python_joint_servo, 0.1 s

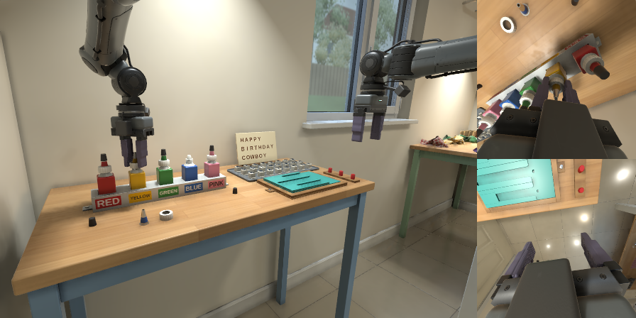R joints -38 -1 2 131 -2 -94 0, 220 -250 180, 0 0 -100, 0 -100 0, 94. L joints 38 33 -38 52 -72 -41 -143, 517 362 111, 0 0 -100, 72 70 0, 30. Torso joints 692. Base. Camera -165 485 269, 81 -55 -22, -56 -83 2
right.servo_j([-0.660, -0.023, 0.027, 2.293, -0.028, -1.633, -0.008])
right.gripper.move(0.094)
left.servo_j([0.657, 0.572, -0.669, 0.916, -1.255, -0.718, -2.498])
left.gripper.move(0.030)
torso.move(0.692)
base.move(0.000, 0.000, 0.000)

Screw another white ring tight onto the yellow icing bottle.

right.servo_j([-0.661, -0.023, 0.028, 2.293, -0.028, -1.632, -0.008])
left.servo_j([0.689, 0.591, -0.762, 0.918, -1.240, -0.654, -2.806])
left.gripper.move(0.022)
